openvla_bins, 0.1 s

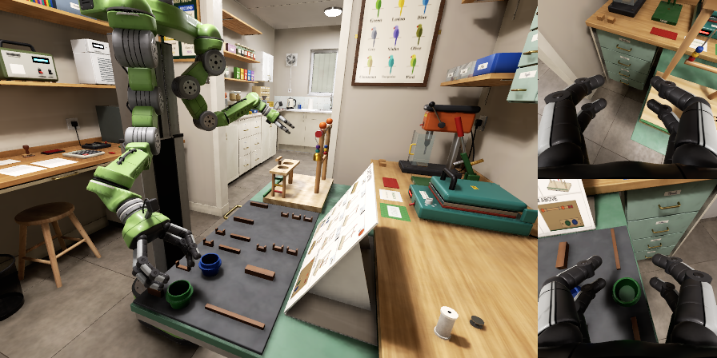R -194 190 520, 68 71 -19, -51 27 -82, 66, tips 18 -41 146, 18 41 147, -18 41 147, -18 -41 147. L 118 -292 1405, 81 55 21, 2 33 -94, 60, tips 18 38 147, 18 -38 147, -18 -38 146, -18 38 147. Base. Camera 462, 3 -94 -33

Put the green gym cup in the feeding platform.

128 134 131 128 128 128 133 128 128 128 128 128 128 128 128 128 128 128 128 128 128 128 128 128 128 122 128 128 128 128 128 128 128 128 128 128 128 128 128 128 128
